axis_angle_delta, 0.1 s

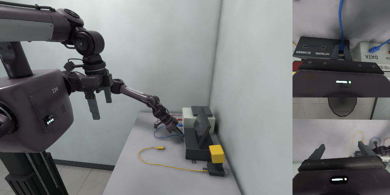R 372 -52 1266, 0 0 -100, 0 100 0, 110. L 694 273 891, 63 -6 -77, 10 100 0, 16. Base. Camera 572 -473 1479, -10 91 -40, 99 8 -7

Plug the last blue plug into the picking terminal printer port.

left position: -0.1 -0.1 0.1; rotation: -0.22 0.81 0.54 0.2; gripper: 3.6
